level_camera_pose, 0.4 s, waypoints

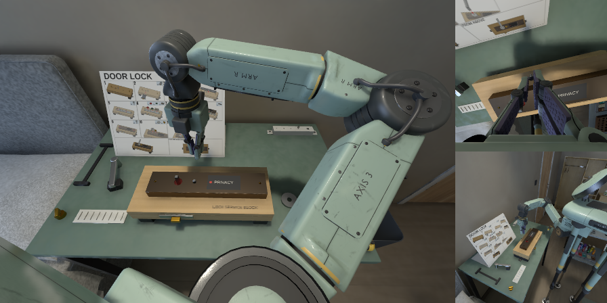R -89 371 341, 1 100 1, 97 -1 -25, 8. Base. Head 22 48. Camera 534, 0 74 67, 100 0 0
R478593335501600501597499475008 B500500500 E500500

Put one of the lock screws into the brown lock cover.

R456590320500600500577500436000 E499500
